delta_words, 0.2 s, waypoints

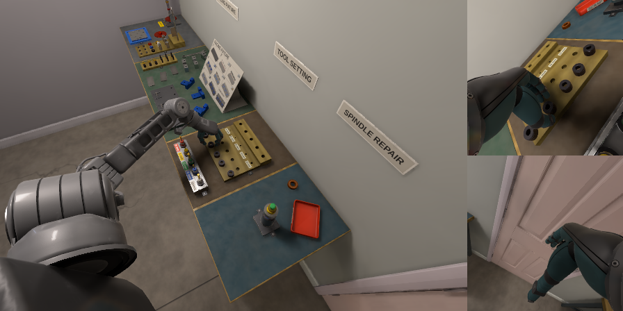R 345 298 -346, 0 100 0, 89 0 45, 96, tips 15 -12 123, 21 106 124, 4 106 125, -13 107 122. L -101 741 570, 0 100 0, -100 0 -7, 36, tips 15 -22 124, 23 -73 125, 6 -72 126, -10 -40 66. Base. Head 63 56. Camera 782, 0 83 56, 100 0 0

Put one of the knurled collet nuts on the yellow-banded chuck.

R up 1 L down 8 tipaway 0 close 13t500493500i500507500m500509500r500500499 B500500500 E498500
